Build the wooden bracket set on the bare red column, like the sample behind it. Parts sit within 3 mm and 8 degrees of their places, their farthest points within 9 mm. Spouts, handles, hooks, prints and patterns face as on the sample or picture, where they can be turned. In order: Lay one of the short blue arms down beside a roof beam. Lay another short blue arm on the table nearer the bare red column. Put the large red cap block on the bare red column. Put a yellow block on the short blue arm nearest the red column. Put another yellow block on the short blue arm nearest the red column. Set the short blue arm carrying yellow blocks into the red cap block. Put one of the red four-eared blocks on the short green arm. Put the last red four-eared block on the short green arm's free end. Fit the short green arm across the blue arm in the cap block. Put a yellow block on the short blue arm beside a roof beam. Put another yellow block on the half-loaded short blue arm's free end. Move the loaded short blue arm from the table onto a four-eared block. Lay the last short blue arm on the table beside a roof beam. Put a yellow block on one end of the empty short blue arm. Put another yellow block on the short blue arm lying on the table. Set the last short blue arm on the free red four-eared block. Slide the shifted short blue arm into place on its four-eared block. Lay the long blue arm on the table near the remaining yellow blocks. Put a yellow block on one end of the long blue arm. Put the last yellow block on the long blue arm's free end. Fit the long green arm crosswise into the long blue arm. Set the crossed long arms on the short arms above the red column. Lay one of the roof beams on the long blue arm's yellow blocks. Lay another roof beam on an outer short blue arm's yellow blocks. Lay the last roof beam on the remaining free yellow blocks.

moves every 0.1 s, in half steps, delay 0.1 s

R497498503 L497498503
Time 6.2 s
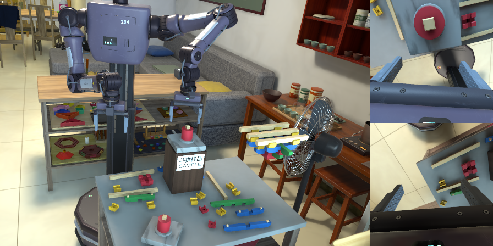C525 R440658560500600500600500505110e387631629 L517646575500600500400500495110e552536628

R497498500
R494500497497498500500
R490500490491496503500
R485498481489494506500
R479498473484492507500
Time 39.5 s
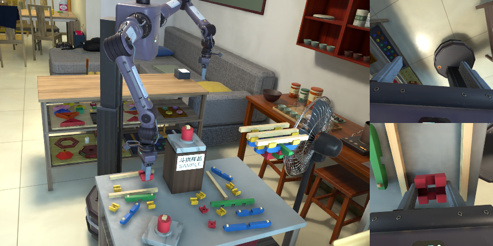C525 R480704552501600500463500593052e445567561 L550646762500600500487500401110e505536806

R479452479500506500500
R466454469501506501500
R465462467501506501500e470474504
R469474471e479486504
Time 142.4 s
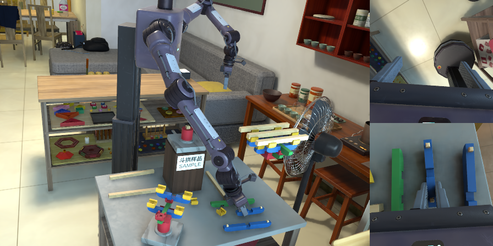C525 R585712511548587514529500404014e507602540 L581646722500600500485500401110e536536767

R494448503501500501500
R472458500500500506500
R448474495500502508500
R431490492501512513500
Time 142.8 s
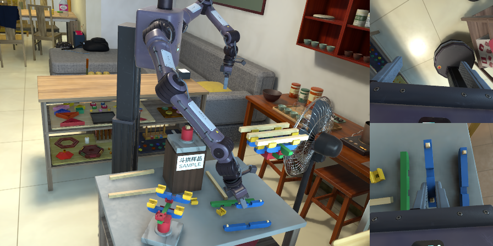C525 R581703511545588514529500404014e498595532 L581646722500600500485500401110e536536767

R425502492500524517500
R433504503496528518500
R450498521493528518500
R474488545490530518500
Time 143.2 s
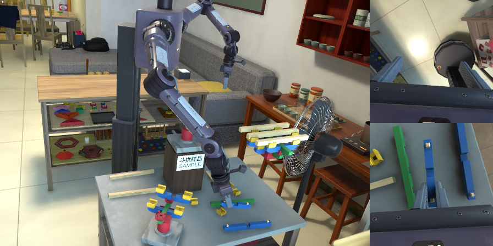C525 R566703510535593505511501401014e488589527 L581646722500600500485500401110e536536766

R498478564490530515500
R516470579490526513500
R529466587490524510500
R536466588490522507500
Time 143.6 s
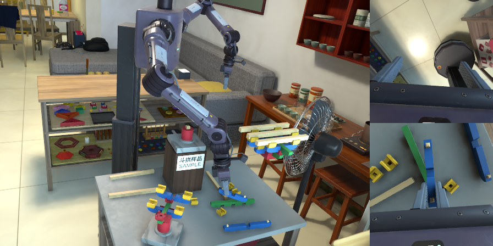C525 R567698525525597491490494401014e487587527 L581646722500600500485500401110e536536766

R539468585490520504500
R539472585491522503500
R537474590490524501500
R534478589487526498500
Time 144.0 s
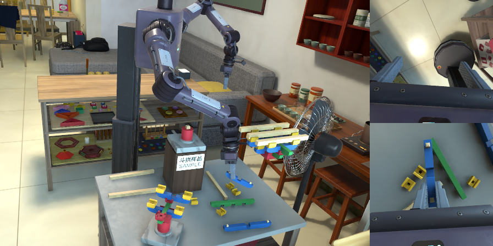C525 R575692545519596480473486405014e496593531 L581646722500600500485500401110e536536766

R530484588486528494500
R519494579485528490500
R505504574486528486500
R484514569495526480500
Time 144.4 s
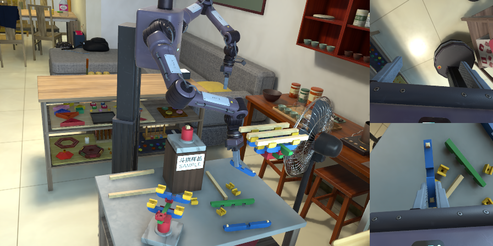C525 R581689563519592466453478414014e508603541 L581646722500600500485500401110e536536766

R467524566505524476500
R450532560509524475500
R439536552509522475500
R442538543507516479500
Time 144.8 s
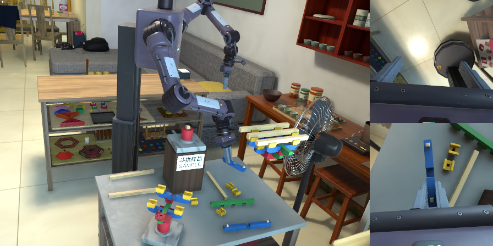C525 R573695578528589464435490425014e505609545 L581646722500600500485500401110e536536767

R453536535507510485500
R471530522504504490500
R484524513
R493512504
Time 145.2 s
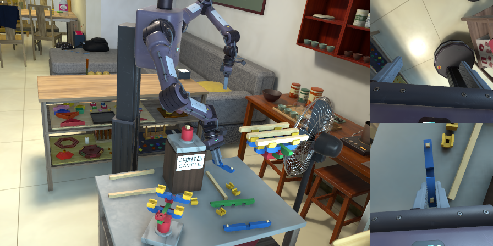C525 R565703585535587465429500429014e502608543 L581646722500600500485500401110e536536766

hold
R497500500
hold
hold
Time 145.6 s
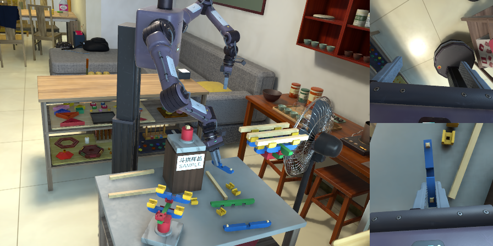C525 R564704585535587465430500429014e502608543 L581646722500600500485500401110e536536766

hold
hold
R499500499
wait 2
R499518496499500499500
R500536492497500497500
R500536494
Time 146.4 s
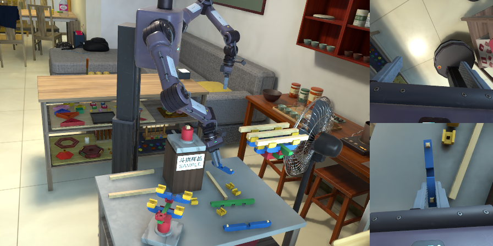C525 R564706585535587465430500429014e503608543 L581646722500600500485500401110e536536766

R500528497
R499520499
R497512500
R497504500
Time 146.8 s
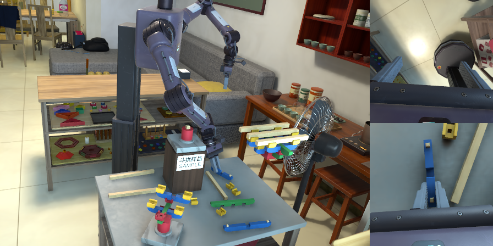C525 R565713584536586464430500429014e506609546 L581646722500600500485500401110e536536766

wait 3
R499500499500500500511
hold
hold
R497498500
hold
hold
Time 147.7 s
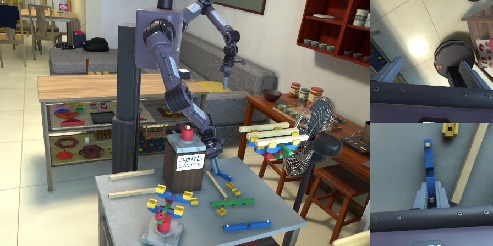C525 R564713584536586464430500429014e506609546 L581646722500600500485500401110e536536766

hold
hold
hold
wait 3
R499474499
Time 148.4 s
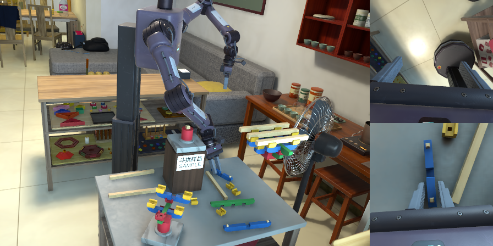C525 R564713584536586464430500429025e506609546 L581646722500600500485500401110e536536766

R499448499500498500520
R501440493497492503500
R504440484493484507500
R516448465490478510500
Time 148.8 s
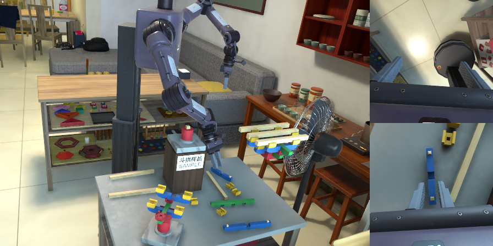C525 R565704583536586464432498427025e504607542 L581646722500600500485500401110e536536766

R529458441489474514500
R538478424490472515500
R541496413493474515500
R536502411493474515500
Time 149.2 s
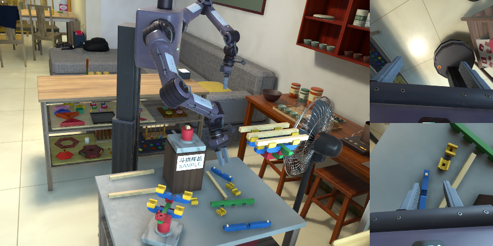C525 R571696572535587464448486416045e503600537 L581646722500600500485500401110e536536766

R528502414491472517500
R514500425493470518500
R501494435494470517500
R488492439496470518500
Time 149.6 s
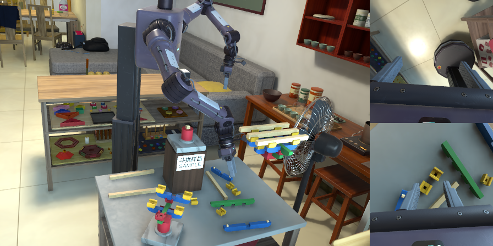C525 R577696553530589466470475408045e504594534 L581646722500600500485500401110e536536766

R474492439498472518500
R468492428501474518500
R463496416505474520500
R456498412510476518500
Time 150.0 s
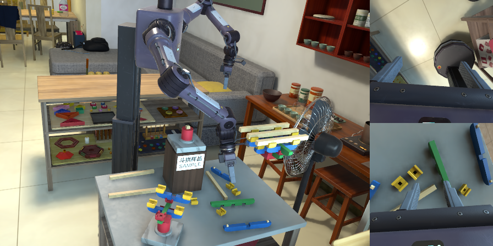C525 R573695538524593471495471404045e499587529 L581646722500600500485500401110e536536767

R449502416511480517500
R430506437513480519500
R413508462515482519500
R401512490517492514500
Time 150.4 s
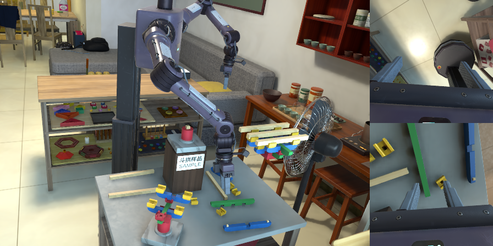C525 R561696521514597483515481403045e493581525 L581646722500600500485500401110e536536767

R398516516518504513500
R411520526517508514500
R429522525514506511500
R455524519510504507500
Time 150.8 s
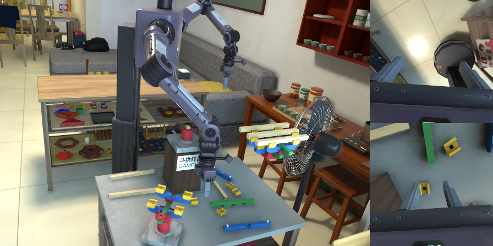C525 R540699521503600496517495402045e485577523 L581646722500600500485500401110e536536766

R476522510
R491514506
hold
hold
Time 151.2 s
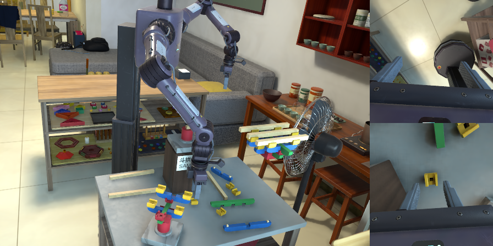C525 R534704524500600500516500401045e484578524 L581646722500600500485500401110e536536766

hold
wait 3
R499496501
hold
R499498501
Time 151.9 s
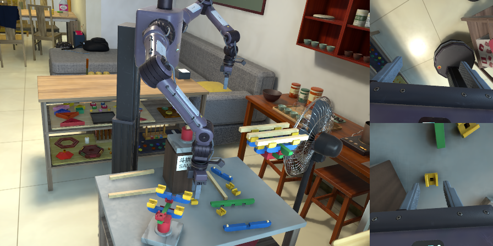C525 R534704524500600500515500401045e484578523 L581646722500600500485500401110e536536766

hold
R499502501
R497516500
R497532500
R499538501
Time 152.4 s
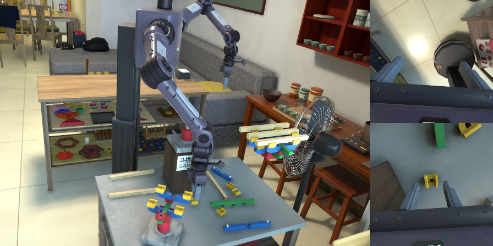C525 R534707524500600500515500401045e485579524 L581646722500600500485500401110e536536766

R499536501499500501460
R496526501499502501460
R499514501500502500460
R499506501
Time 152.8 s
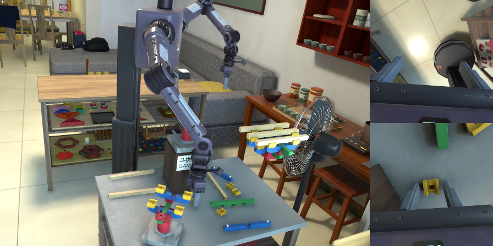C525 R534714524499600500515500401042e488584526 L581646722500600500485500401110e536536766

R499500501499500499465
hold
hold
hold
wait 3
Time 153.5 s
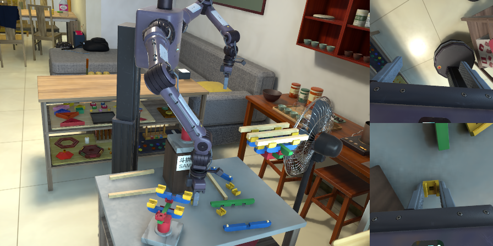C525 R534714524500600499515500401027e488585526 L581646722500600500485500401110e536536766

R497486500
R497472500
R499458501
R501448501
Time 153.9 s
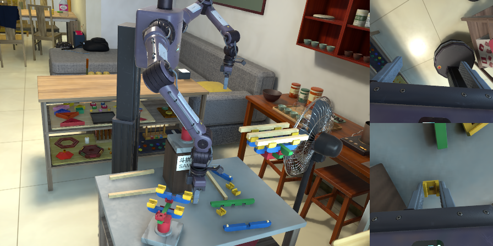C525 R534710524500600499515499401027e487583525 L581646722500600500485500401110e536536766

R518448499499500499500
R541456496496500496500
R571476492492506494500e532506505
R593496493487512490500
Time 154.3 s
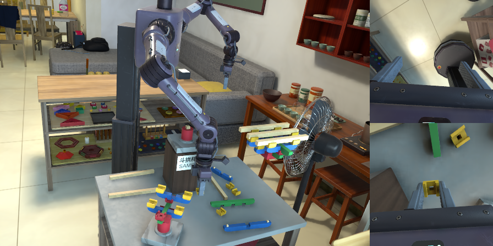C525 R540700523502600497514497401027e485578523 L581646722500600500485500401110e536536766

R602504507487520487500
R597506525487528487500
R584502549489530486500
R570500569492530486500
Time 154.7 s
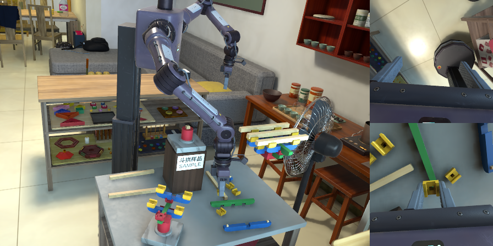C525 R563701526509599487496487401027e496584527 L581646722500600500485500401110e536537766

R560496581495530486500
R553492585497532489500
R540486584502532490500
R525482582507532493500
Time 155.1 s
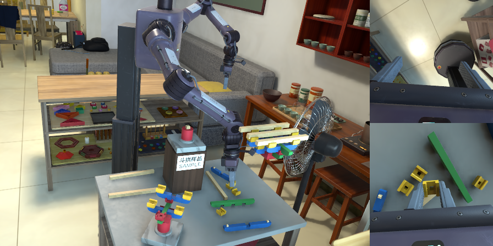C525 R576700544515597481471486405027e505591533 L581646722500600500485500401110e536537767

R498480586510530496500
R473480593510528496500
R458484594509524497500
R449488591507520499500
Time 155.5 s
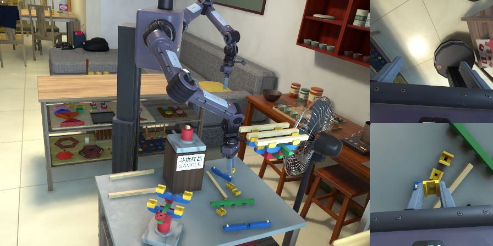C525 R573696567514598484448494415027e508596536 L581646722500600500485500401110e536537767

R445496590507520499500
R447508586508522500500
R455526569508522500500
R468538551506522500500e505526523
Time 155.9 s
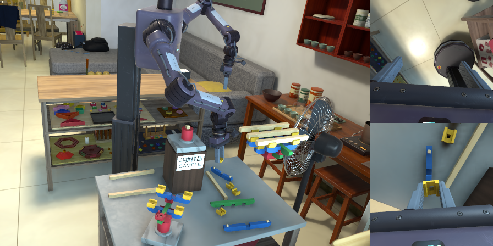C525 R563697584513598487436499423027e507600539 L581646722500600500485500401110e536537767

R480538528504514501500
R491530511503506500500
R497516503
R497504500
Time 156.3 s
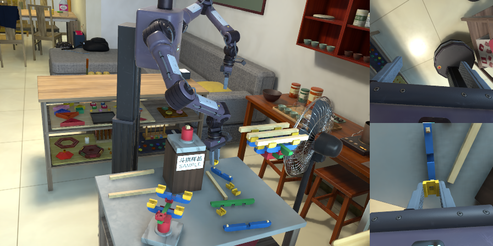C525 R560705589511599489430500429027e507604542 L581646722500600500485500401110e536536766

hold
hold
hold
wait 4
R500506494
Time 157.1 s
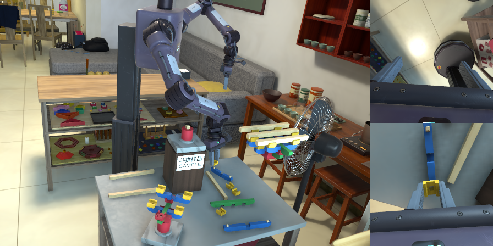C525 R560705589512599489430500429027e507605543 L581646722500600500485500401110e536536766

R500512492501500501500
R497514494
R499512499
R496512501
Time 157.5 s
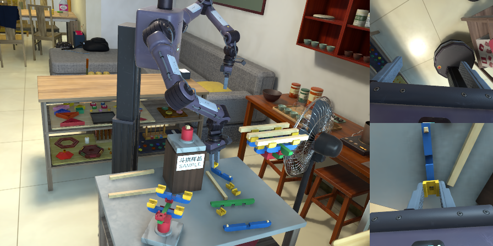C525 R560707588511599489430500429027e507605543 L581646722500600500485500401110e536536766

R494512503
R496516499
R500522494
R501524493
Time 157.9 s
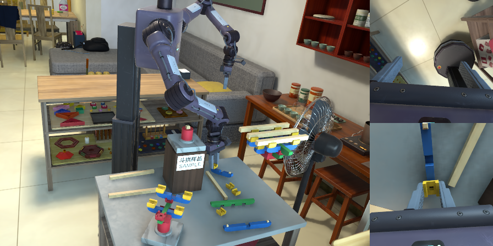C525 R560710588511599489430500429027e507606544 L581646722500600500485500401110e536536766

R500526494
hold
R497528494
hold
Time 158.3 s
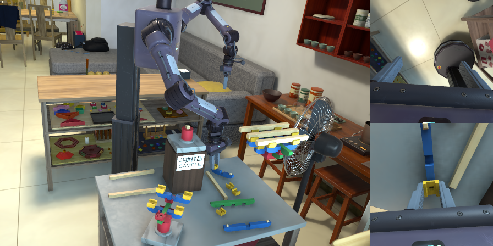C525 R561710588512599489430500429027e508606544 L580646723500600500485500401110e536536766

hold
R496512499
R499500501
R499498501507500507500
